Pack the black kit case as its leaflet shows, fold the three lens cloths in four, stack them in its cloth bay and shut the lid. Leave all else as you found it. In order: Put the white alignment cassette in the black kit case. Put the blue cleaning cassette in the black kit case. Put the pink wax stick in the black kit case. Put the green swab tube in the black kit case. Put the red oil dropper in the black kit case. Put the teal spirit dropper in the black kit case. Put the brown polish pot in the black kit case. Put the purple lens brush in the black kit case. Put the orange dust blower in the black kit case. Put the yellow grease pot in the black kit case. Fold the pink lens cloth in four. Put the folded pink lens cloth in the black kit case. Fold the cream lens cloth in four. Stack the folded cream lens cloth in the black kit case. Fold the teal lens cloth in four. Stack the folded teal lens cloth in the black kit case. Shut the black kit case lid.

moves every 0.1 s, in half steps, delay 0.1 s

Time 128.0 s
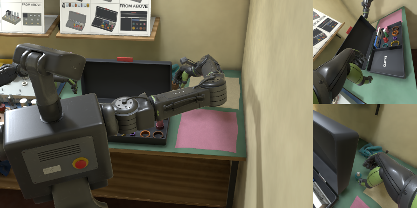C539 R514761601454588490479500598044t515517625i521576625m504576625r488577622l472579609e541700510 L395740566516599508413517454055t515488624i521418625m504418626r487418622l472415609e307702506

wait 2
R498498498
R496504497
R495510495
R493516495
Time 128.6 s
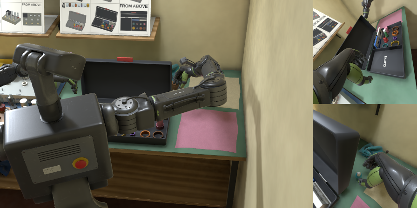C539 R514762601455589490479500598044t515517625i521576625m504576625r488577622l472579609e541700510 L395740566516599508413517454055t515488624i521418625m504418626r487418622l472415609e307702506

R493520495
R491524494r500499500l500499500
R489526494
R488524496t500501500i500499500m500499500
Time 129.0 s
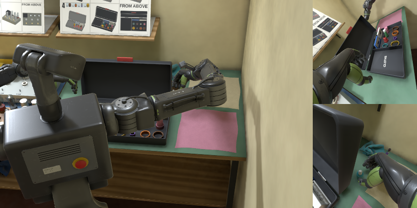C539 R512767600454588490479500598044t515517625i521576625m504576625r488577622l472579609e540701510 L395740566516599508413517454055t515488624i521418625m504418626r487418622l472415609e307702506

R490522496
R490518496
R492512497
R494506497
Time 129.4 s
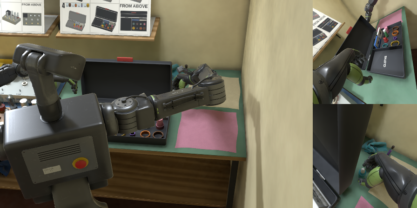C539 R510772600454588490479500598042t515518625i521575625m504575625r488577622l472578609e540701512 L395740566516599508413517454055t515488624i521418625m504418626r487418622l472415609e307702506

hold
hold
hold
Rt500505500i500495500m500495500r500495500l500495500
hold
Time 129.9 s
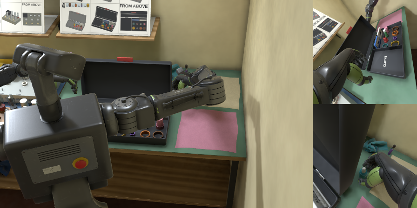C539 R510773600454588490479500598042t515518625i521575625m504575625r488576622l472578609e540701512 L395740566516599508413517454055t515488624i521418625m504418626r487418622l472415609e307702506

Rt500505500i500495500m500495500r500495500l500495500
Rt500505500i500495500m500495500r500495500l500495500
Rt500505500i500495500m500495500r500495500l500495500
Rt500505500i500495500m500495500r500495500l500495500
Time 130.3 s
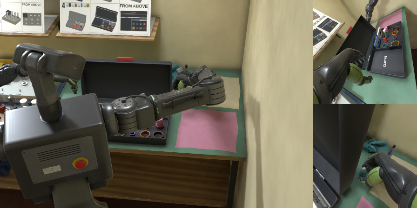C539 R510773600454588490479500598029t515525625i521568625m504568625r488570622l472571609e540701512 L395740566516599508413517454055t515488624i521418625m504418626r487418622l472415609e307702506

Rt500505500i500495500m500495500r500495500l500495500
Rt500500499i500500499m500495500r500495500l500495500
Rt500505498i500497499m500499499r500494500l500494500
Rt501514496i500493498m500498498
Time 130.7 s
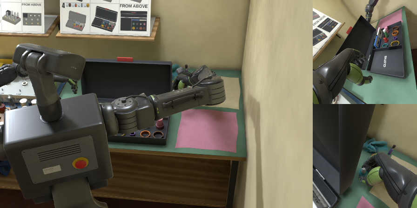C539 R510773600454588490479500598025t515525625i521566625m504564626r488563622l472565609e540701512 L395740566516599508413517454055t515488624i521418625m504418626r487418622l472415609e307702506

Rt502521494i500490497m500497498
Rt502521494i499489497m500495498
Rt501516495i499490497
Rt501512497i499491498m500495499
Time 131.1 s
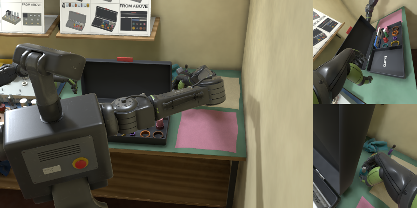C539 R510773600454588490479500598022t516529624i521566625m504565625r488560622l472562609e540701512 L395740566516599508413517454055t515488624i521418625m504418626r487418622l472415609e307702506

hold
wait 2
R501494496
R505490497
R511482496500500502500
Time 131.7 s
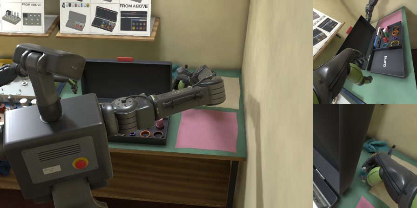C539 R510773600455589490479500598022t515528624i521566626m504565626r488560622l472562609e540701512 L395740566516599507413517454055t515488624i521418625m504418626r487418622l472415609e307702506

R520472491
R533462485
R544454477
R546450463500498500500
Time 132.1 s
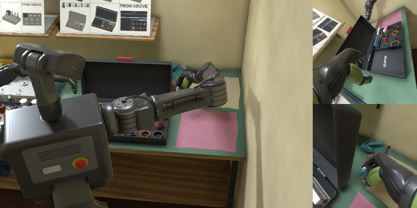C539 R516767598454588490479500598022t515528624i521566626m504565626r488560622l472562609e541701509 L395740566516599507413517454055t515488624i521418625m504418626r487418622l472415609e307702506

R541448448500494500500
R528452436500492500500
R514458425500490500500t500514496i500490497m501495497e513502433
R496462420500488500500t500516496i500489497m501494497e511506429
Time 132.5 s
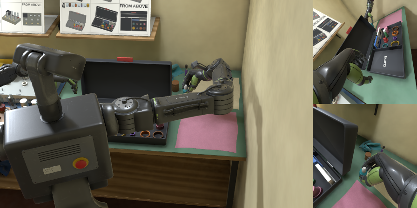C539 R524757587454588488475500597022t515528624i521566626m504565626r488560622l472562609e544699498 L395740566516599508413517454055t515488624i521418625m504418626r487418622l472415609e307702506

R480466422500488500500t501518495i499488496e509508433
R465472426498488500500e506500438
R452476430498488500500
R440480444500490500500
